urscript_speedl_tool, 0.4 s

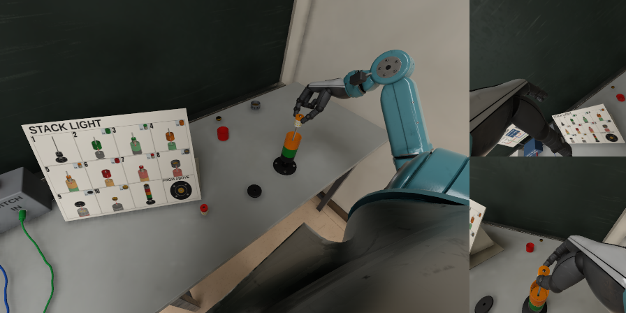R 196 343 463, -46 86 -20, -40 0 92, 9, tips 15 30 124, 15 64 126, 7 44 65. L -153 -121 229, -7 99 9, 61 12 -78, 96, tips 15 12 123, 21 -106 124, 4 -106 125. Base. Camera 579, 0 75 66, 100 0 0

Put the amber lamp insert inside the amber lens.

speedl(in_tool([-0.073, 0.000, 0.126, 0.00, 0.00, 0.00]), a=5) # right
rq_move(255) # right
set_thumb([0.000, 0.000, 0.000]) # right
set_index([0.000, 0.000, 0.000]) # right
set_middle([0.000, 0.000, 0.000]) # right
speedl(in_tool([0.000, 0.000, 0.000, 0.00, 0.00, 0.00]), a=5) # left
rq_move(0) # left
set_thumb([0.000, 0.000, 0.000]) # left
set_index([0.000, 0.000, 0.000]) # left
set_middle([0.000, 0.000, 0.000]) # left
set_base([0.000, 0.000, 0.000])
